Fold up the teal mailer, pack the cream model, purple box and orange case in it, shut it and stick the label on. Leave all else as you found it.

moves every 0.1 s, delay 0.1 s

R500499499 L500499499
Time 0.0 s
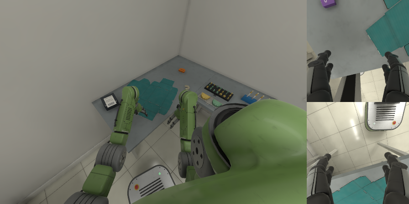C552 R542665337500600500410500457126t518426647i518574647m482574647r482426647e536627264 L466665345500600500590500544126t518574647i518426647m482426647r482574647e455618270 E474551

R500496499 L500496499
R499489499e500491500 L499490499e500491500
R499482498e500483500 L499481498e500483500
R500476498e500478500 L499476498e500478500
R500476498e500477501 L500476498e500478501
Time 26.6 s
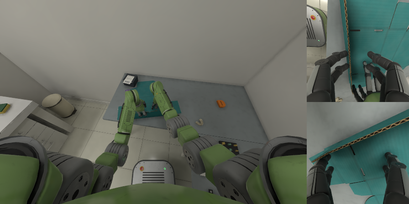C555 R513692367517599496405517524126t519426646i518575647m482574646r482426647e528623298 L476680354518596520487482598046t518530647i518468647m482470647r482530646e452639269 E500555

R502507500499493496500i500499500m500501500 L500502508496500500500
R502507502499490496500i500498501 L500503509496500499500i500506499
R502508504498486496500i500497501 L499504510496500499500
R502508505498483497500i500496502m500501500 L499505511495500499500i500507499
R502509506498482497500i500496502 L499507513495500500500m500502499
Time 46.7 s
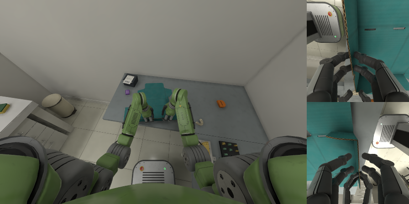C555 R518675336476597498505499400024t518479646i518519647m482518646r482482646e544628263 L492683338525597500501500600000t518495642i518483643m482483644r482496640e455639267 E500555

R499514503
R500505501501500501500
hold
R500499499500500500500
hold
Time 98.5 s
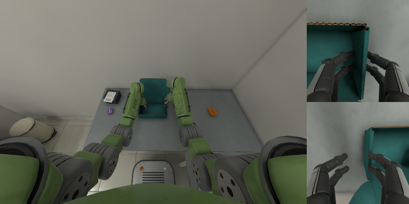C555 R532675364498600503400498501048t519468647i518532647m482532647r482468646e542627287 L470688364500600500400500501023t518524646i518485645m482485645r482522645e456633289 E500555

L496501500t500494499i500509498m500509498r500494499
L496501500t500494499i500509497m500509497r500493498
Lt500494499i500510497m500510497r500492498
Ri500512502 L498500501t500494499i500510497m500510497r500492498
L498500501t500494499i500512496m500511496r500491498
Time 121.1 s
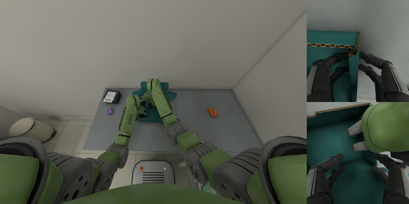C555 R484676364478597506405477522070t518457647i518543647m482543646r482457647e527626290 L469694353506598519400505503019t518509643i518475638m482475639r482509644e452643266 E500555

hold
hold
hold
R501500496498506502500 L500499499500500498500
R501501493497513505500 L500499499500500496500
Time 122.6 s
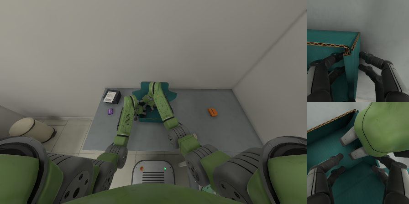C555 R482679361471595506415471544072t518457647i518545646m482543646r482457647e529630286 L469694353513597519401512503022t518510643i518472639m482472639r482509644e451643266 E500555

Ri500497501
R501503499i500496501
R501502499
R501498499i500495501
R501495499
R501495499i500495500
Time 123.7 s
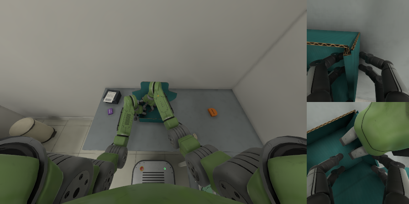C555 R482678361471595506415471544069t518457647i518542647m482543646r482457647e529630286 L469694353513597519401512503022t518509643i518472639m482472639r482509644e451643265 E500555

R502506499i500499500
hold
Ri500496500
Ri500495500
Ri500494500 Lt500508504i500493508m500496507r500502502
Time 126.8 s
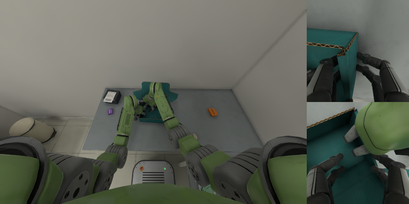C555 R482679361470595507415471545069t518457647i518542646m482542646r482457647e529630286 L469694353513597518401512503003t518502640i518483643m482481644r482500642e451643266 E500555

Rm500502500 L500497499
hold
hold
Ri500498500
Rm500503500
hold
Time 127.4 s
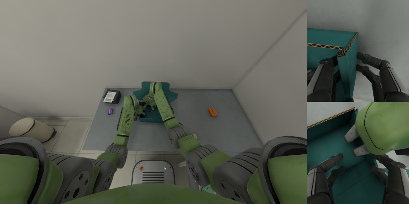C555 R482679361470595507415470544070t518457647i518543647m482543647r482457647e529630286 L469694353513598518401512503003t518502640i518483643m482481644r482500642e451643266 E500555

R500500498
R501497498
R502495498
R503495498
R503496498m500501500
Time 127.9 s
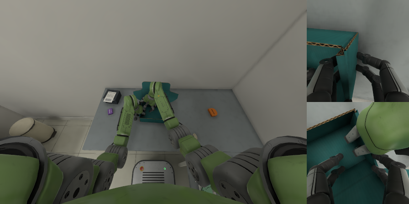C555 R483678361471595506415471544069t518457647i518543647m482544647r482457647e530630286 L469693353513597518401512503003t518502640i518483643m482481644r482500642e451643265 E500555

Rm500499500
R501499499i500501500m500498500
hold
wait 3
R501499499 L500500498
hold
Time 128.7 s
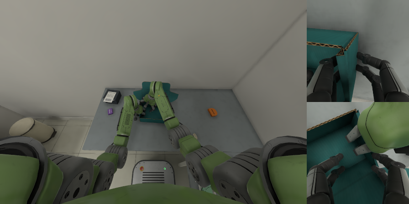C555 R484677361471596506415472544069t518457647i518542647m482543647r482457647e530630286 L469693353513597518401512503003t518502640i518483643m482481644r482500642e451643265 E500555

R501499499
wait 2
R501500499
R502501498
R502503498
R501504499
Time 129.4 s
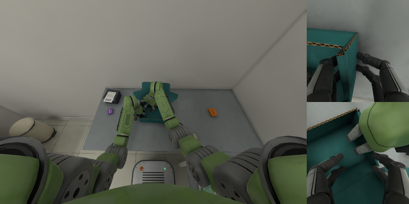C555 R484678361471596506415472544070t518457647i518543647m482543647r482457647e530630286 L469694353513597518401512503003t518502640i518483643m482481644r482500642e451643265 E500555

R501506499
R502507499 Lt500488493i500525488m500531483r500469475
R503509498
R503512498i500496500
R503513499i500494501
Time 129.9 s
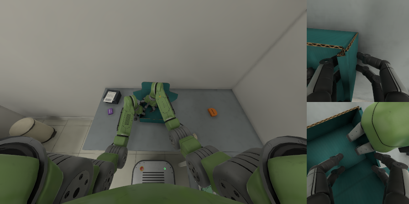C555 R484680361470595507415470544075t518457647i518548646m482543647r482457647e530631286 L469694353513598518401512503003t518502640i518483643m482481644r482500642e451643266 E500555

R502514499i500491501
Ri500488502
R503511498i500487502
Ri500485502
Ri500483502
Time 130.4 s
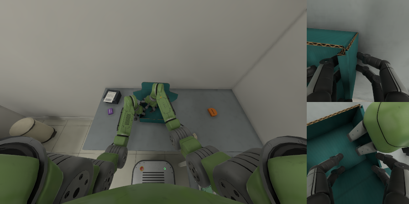C555 R484681362468594507416468543078t518457647i518551645m482543647r482457647e531631286 L469694353513597518401512503003t518502640i518483643m482481644r482500642e451643266 E500555

Ri500482502 Lt500491495i500520492m500524489r500475483
Ri500480503 Lt500497498i500507497m500509497r500491495
R503511499i500479502 Lt500501500i500499500m500499500r500501500
R504512498i500478502 Lt500501500
Ri500477501 Lt500502500i500499500m500499500r500501500
R505513498i500476501 Lt500502500i500499500m500499500r500501500
Ri500474501 Lt500509501i500494500m500494500r500508500
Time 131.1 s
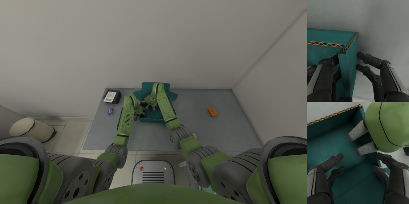C555 R485681362467594507416467543077t518457647i518550646m482543647r482457647e531632286 L469693354513597519401512503008t518504641i518480644m482479644r482502643e451643267 E500555

R505513499i500472500 Lt500518504i500484502m500485501r500523502
Ri500471500 Lt500522505i500480503m500481502r500526503
R505513498i500470499 Lt500517504i500487502m500488502r500521503
R506514498i500468499 Lt500510502i500496501m500497501r500512501
Ri500467498 Lt500505501i500502500m500503500
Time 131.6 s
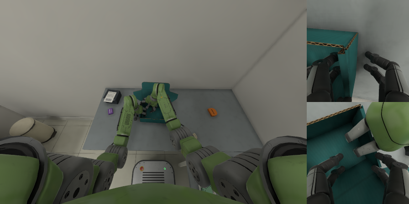C555 R485681362467594507416467543077t518457647i518550647m482543647r482457647e532632286 L469693354513597519401512503048t518527646i518463646m482462646r482526646e451643267 E500555

Ri500466498 Li500504500m500505500
Ri500464497 Li500505500m500505500
Ri500463497 Lm500504500
Ri500462496
Ri500461495
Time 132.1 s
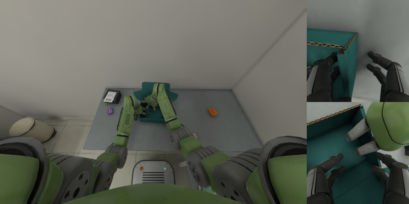C555 R485681362467594508416467543077t518457647i518550647m482543647r482457647e532632286 L469693354513597519401513503049t518531647i518467646m482467647r482531646e451643267 E500555

Ri500460495 L502500501
Ri500459494 L502501502
Ri500459494
Ri500459494 Lt500501500
Ri500459493
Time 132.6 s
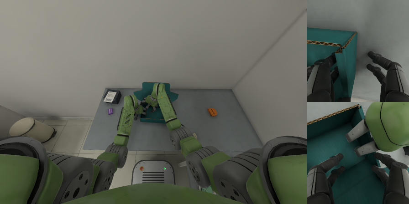C555 R485681362467594508416467543074t518457647i518548646m482543647r482457647e532632286 L469694354513597519401512503048t518531647i518468646m482468647r482531646e451643267 E500555

hold
Ri500459493 L501494498500502498500
L502484493499506496500
Ri500460493 L502473490498506496500
L501467490497503499500
L501466492496500503500
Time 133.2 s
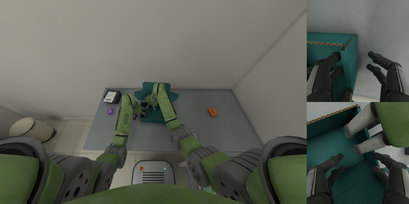C555 R485680362467594508416467543072t518457647i518546646m482543647r482457647e532632286 L469688351518597516402516509048t518532647i518468646m482468647r482531646e451642266 E500555

R506515496 L499467495495499508500
L496473498494499510500
L492483501493499510500
L491493502493500509500
Ri500465494 L493502502495500506500
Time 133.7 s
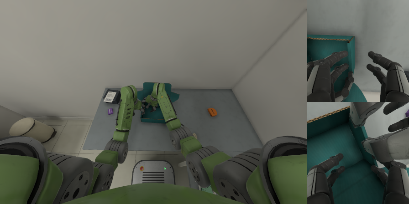C555 R485680363467594508416467544068t518457647i518542646m482542647r482457647e532632286 L466673349504600507400504507048t518532647i518468646m482468647r482532646e453637274 E500555

R504515496m500502500 L497507501
R503513496i500466495 L499509500
R502510496m500503500 L501508500500500501500
R501508496i500467495 L501508500
R501506497i500468495m500504500 L501509500
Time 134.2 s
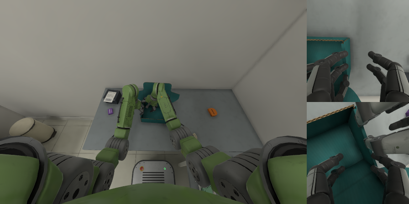C555 R485680363467594508416467544067t518457647i518540646m482541647r482457647e532631286 L464676349501600504400500507047t518532647i518469646m482468646r482532646e453637274 E500555

R501504497i500470495m500505500 L501511499i500497501
R501504496i500472495m500507500 L501510498i500495502m500497501
Ri500475495 Li500494502m500495501
Ri500479496m500511501 L502505498i500493502m500494502
R502506497i500482496m500512501 Li500493502m500494502
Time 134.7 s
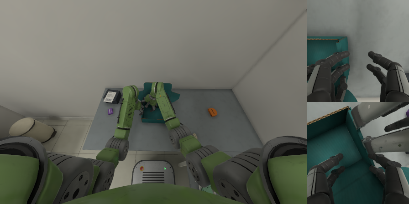C555 R485679362469595507416469545060t518457647i518533647m482537646r482457647e531631286 L464678349501600504400501507045t518532647i518472646m482471646r482532646e453638273 E500555

Ri500483496m500514501 Li500492502m500493502
Ri500485497m500515501
Ri500487497m500516501 Li500492501m500493501
Ri500489497m500517500 Li500492501m500493501
Ri500490497m500517500 Li500492501m500493501
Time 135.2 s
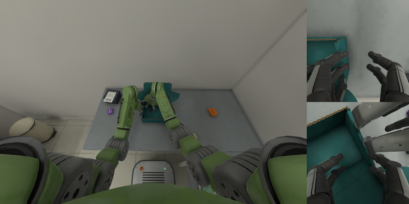C555 R485679362470595507416470545061t518457647i518534647m482538646r482457647e531631286 L464678349501600504400501507047t518532647i518469647m482470647r482532646e453638274 E500555

Ri500492498m500517500 Li500498500m500494501
R500505498i500495500 Li500504499m500501499
Ri500497500m500510500 Li500505499m500504499
R500505498i500499501m500509500 L499497499500499500500
R502505498i500500501m500507500 L497490500500498500500
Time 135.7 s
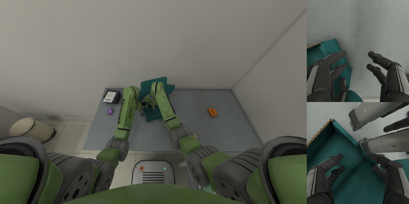C555 R485679362470595507416470544061t518457647i518534646m482548647r482457647e530631286 L464679348500600504400500507050t518532647i518467647m482466647r482532646e453638273 E500555

R504505499i500501501m500505500 L498485500500497500500
R505505499i500501501m500503499 L502485499
R505505499i500502501m500501499 L507489498
R504505499i500503501m500499499 L511495498
R504505499i500503501m500494500 L512500498
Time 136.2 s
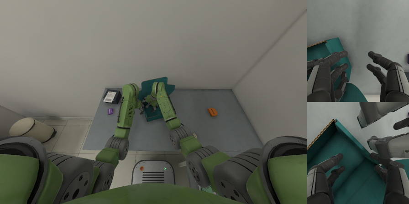C555 R486679361470595506415470544065t518457647i518538646m482551646r482457647e531631286 L465673348500600504400500504049t518532647i518467647m482467647r482532646e453636274 E500555

Ri500503501m500493500
Ri500502501 L502500500
Ri500502501m500496500
hold
hold
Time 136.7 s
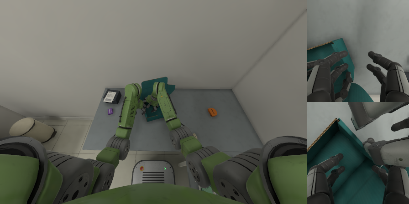C555 R487680361470595506415470544069t518457647i518543646m482543646r482457647e532631286 L468673348500600504400500504049t518532647i518467647m482467647r482532646e454636274 E500555

hold
L499500499
Ri500501502
L499499499
hold
Ri500501501
Rt500502500m500498500r500502500
R500498499t500507500i500501500m500492500r500507500
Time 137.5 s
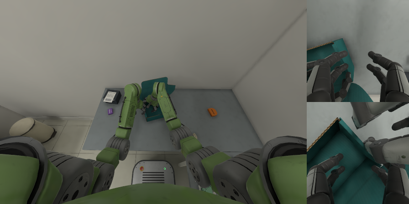C555 R487679362470595506415470544070t518457647i518543647m482543646r482457647e532631286 L468673348500600504400500504049t518532647i518467647m482467647r482532646e454636274 E500555

R501491499t500504500i500498499m500496500r500503500
R513483502501495496500t500505500i500490499m500492500r500508499
R529478505502488494500t500507499i500486498m500490499r500510498
R541477507502484493500t500501500i500499500m500499500r500501500
R545479508502482493500t500504500i500499500m500498500r500502500 L501499499
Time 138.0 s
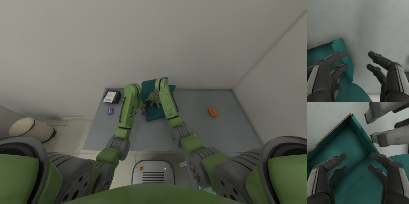C555 R498671363476597505408476531051t518466646i518534646m482532646r482468646e534628288 L468673347500600503400500504049t518532647i518467647m482467647r482532646e454636273 E500555

R548483509502481492500t500504500i500493500m500494500r500506500 L503499502500495500500
R549488510502481491500t500516496i500475494m500476494r500523494 L505498506500488500500
R549495511502480491500t500501500i500498500m500499500r500500501 L506497509500484500500
R549500512502479491500i500505501m500506501 L506498509500483500500
R549502512502480491500r500488503 L507500508500485500500
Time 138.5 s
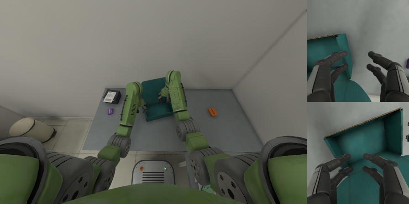C555 R520667368487599502401487500034t518474645i518524645m482522645r482477645e539623292 L469672350499600503401500486049t518532647i518467647m482467647r482532646e455635276 E500555

R548503511502480491500 L507502506500487500500
R539510508502484492500 L504502503500492500500
R525517505501490495500
R512515501500495497500 L500500499
hold
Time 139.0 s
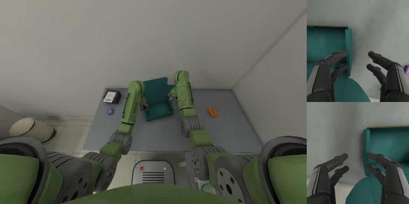C555 R540673373498600502404499472047t518469646i518532646m482532646r482468647e544621295 L471673353499600503404500471049t518532647i518467647m482467647r482532646e456635279 E500555

hold
R499499499501500500500 L499499499
hold
hold
hold
R499502497 L500502498
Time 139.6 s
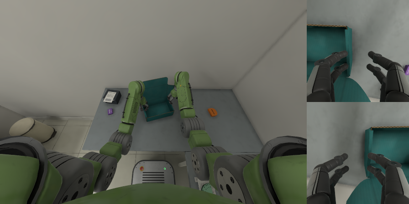C555 R540673373499600503404500471047t518469646i518532646m482532646r482468647e544622295 L472673353499600503404500471049t518532647i518467647m482467647r482532646e456635279 E500555

R498505495 L500505497501501500500
R499508495 L500507497
R499508497 L500508498
R500508498500501500500 L499509498
R500511499 L499511498
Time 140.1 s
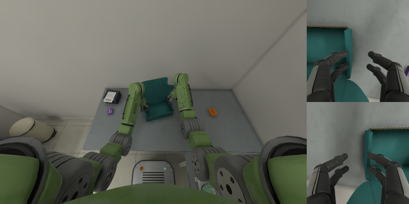C555 R540675373499600504404500471046t518469646i518531645m482532646r482468647e544623294 L472676353500600504404501472048t518532647i518468646m482468647r482532646e456636279 E500555

R501512499 L499512498
R501513499i500502503 L498513498
Rm500501501 L498513498i500500502
Ri500503503 L498511498
R501507499i500503504 L498506498i500500503
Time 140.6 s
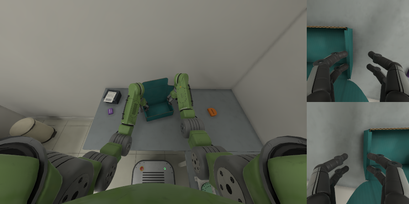C555 R540676374497600503404498472046t518469646i518531645m482531646r482468647e544623296 L472677354501600505404502472048t518532647i518468645m482468646r482532646e456637280 E500555

R501503499m500502501 L498501499
R500503497500502498500i500504504 L496501501498502502500m500501501
R497503494501504498500m500500501 L493502503499504502500i500501502
R495504490501506498500m500499500 L490502505500506502500
R493505488501508499500 L487503508500507502500
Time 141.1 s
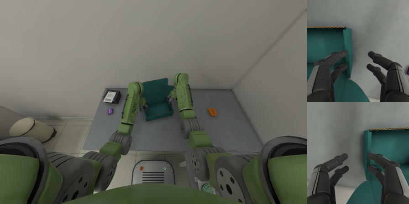C555 R539675372498600503403499476046t518469646i518530647m482533647r482468647e544623294 L470676354500600504403501476051t518532647i518465648m482467647r482532646e455636280 E500555

R491505486500509499500i500505501 L485503510500508501500i500504500m500502500
R490505486500509499500i500506501 L484503512500509501500i500505500m500503500
R490505486500509499500i500506501 L486504512500510501500i500505499
R491505487500509499500 L487503511500509502500
R491505488500508499500i500505501 L489503509500508502500i500505499
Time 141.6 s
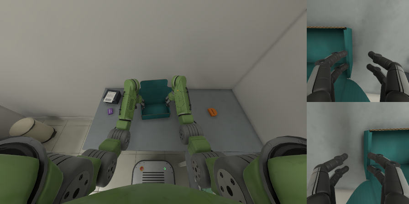C555 R535675366499600504400499492047t518469646i518532647m482532647r482468647e542626289 L464676360501600504400502492050t518532647i518467647m482468647r482532646e454634284 E500555

R492505490500507499500 L490503507500506501500
R495505493 L493503504500504501500i500505499m500502499
Ri500504501
hold
Lm500501500
R500502497499501499500t500497501i500507501m500503500r500498500 L496500499
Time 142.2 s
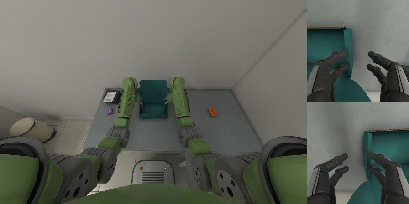C555 R532675364499600504400499499048t518469646i518533647m482532647r482468647e541628286 L462676363501600503400501500049t518532647i518467646m482469646r482532646e452632286 E500555

R502489493499505499500t500491500i500513500m500508500r500492500 L489486496501500500500
R506477488500512500500t500486500i500520499m500514500r500487500 L479472492503500498500i500505500
R512479479500523502500t500483500i500517499m500517500r500483500 L465473486504499495500i500501500m500499500
R518491471499533503500t500486500i500510499m500515500r500485500 L453484480505499493500i500497500
R521500467498538504500t500492500i500503500 L447491478506500493500
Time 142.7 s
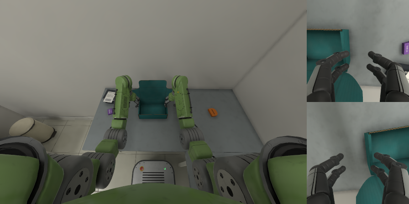C556 R535669358498600503402498517079t518455647i518550647m482544647r482456647e543628281 L453668359504600507400504499044t518532647i518472646m482469646r482532646e449632282 E500555

R522502467498540504500 L450493480506500493500
R522503468497539504500e508506473 L468496488e489504491
R522503469497539504500e507504472
R522504469498539504500e506504471
R522507468498539504500e504507469
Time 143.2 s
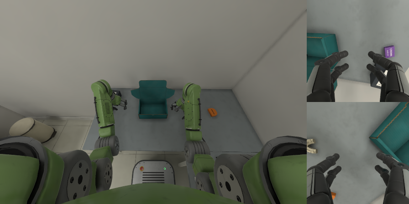C555 R548670341492600503442493581090t518447647i518553647m482553647r482447647e549634264 L435665353514598514401514500048t518532647i518468646m482468646r482532646e441636275 E500555

R522510467498539504500e502509469 L501499499
R521512467498539504500
R521514467498539504500
R521516468498538504500
R521517468498538504500
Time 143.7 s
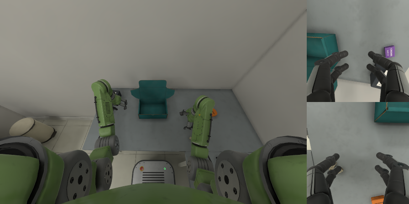C555 R558675326488599507503493600090t518447647i518553647m482553647r482447647e548638251 L435665353513598514401514500048t518532647i518468646m482468646r482532646e441635276 E500555

R521516468498538504500
R521516468497539504500
R519515470498536503500
R511509481499523502500
R504504492
